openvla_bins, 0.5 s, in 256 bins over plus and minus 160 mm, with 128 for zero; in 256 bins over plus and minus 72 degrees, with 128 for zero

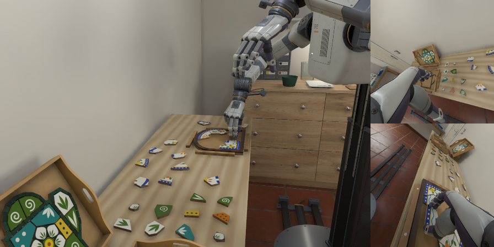R 232 37 1371, 2 94 34, -49 30 -81, 47, tips 14 16 124, 24 78 125, 6 80 125, -10 43 56, -22 41 51. L 182 -139 791, 3 94 33, 91 -16 39, 96, tips 15 12 123, 21 -106 124, 4 -106 125, -13 -107 122, -28 -104 102. Base. Camera 1338, -3 -94 -33

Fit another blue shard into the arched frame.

133 131 125 128 126 127 86 128 128 128 128 128 128 128 128 128 128 128 128 128 128 128 128 128 128 128 128 128 255 128 128 128 128 128 128 128 128 128 128 128 128 128 128 128 128 128 128
